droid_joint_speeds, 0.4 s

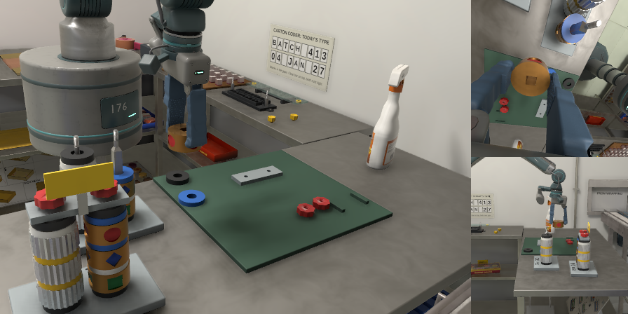R joints 26 46 78 0 62 -95, 600 -273 199, -10 4 -99, -93 35 11, 60. Torso joints 249. Camera 1083 -844 477, -48 78 -41, 83 55 7

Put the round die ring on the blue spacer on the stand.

[0.30, -0.34, 0.32, -0.01, 0.02, -0.15, 0.51, 0.000]
